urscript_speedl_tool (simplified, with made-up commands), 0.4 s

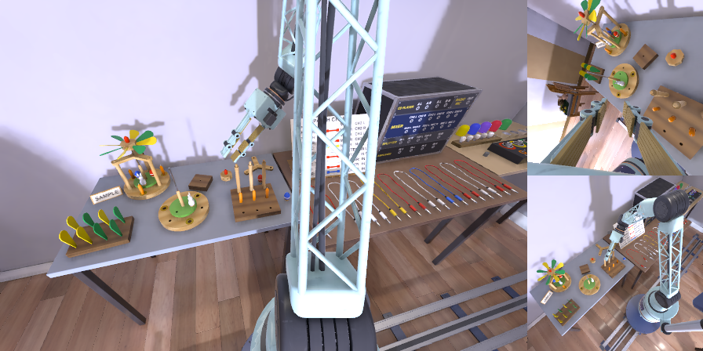R -122 431 650, -63 72 -30, 59 69 41, 41. Base. Camera 722, 0 64 77, 100 0 0

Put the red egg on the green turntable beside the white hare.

speedl(in_tool([0.072, 0.123, -0.081, -0.17, -0.29, -1.45]), a=5)
rq_move(195)
set_base([0.000, 0.000, 0.000])
